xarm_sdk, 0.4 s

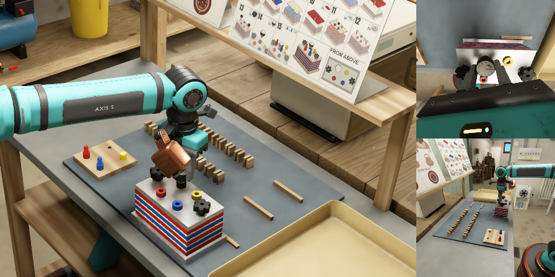R 578 -159 162, 0 -1 -100, 20 -98 1, 38. Base. Camera -331 -1087 1146, 60 56 -56, 71 -71 5
arm.set_servo_cartesian([578.4, -158.7, 162.4, 179.6, 0.0, 11.4])
arm.set_gripper_position(295)
base.move(0.0, 0.0, 0.0)

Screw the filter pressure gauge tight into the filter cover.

arm.set_servo_cartesian([578.8, -158.3, 162.4, 179.7, 0.1, 10.3])
arm.set_gripper_position(411)
base.move(0.1, 0.1, 0.0)
